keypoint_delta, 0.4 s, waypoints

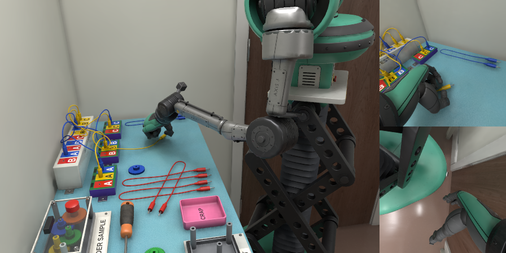R 457 869 1138, 64 73 -24, -63 68 37, 96, tips 15 -12 123, 21 106 124, 4 106 125, -13 107 122, -28 104 102. L -110 499 1015, 21 89 40, 89 0 -45, 9, tips 18 -30 106, 18 -64 108, 6 -44 74, -10 -40 66, -21 -39 60. Base. Camera 1319, -1 42 91, 100 3 0

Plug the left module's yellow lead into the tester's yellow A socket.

R500500500t500500500i500500500m500500500r500500500 L495525504503499498495499502t500499500i500501500m500500500r500500500l499500500
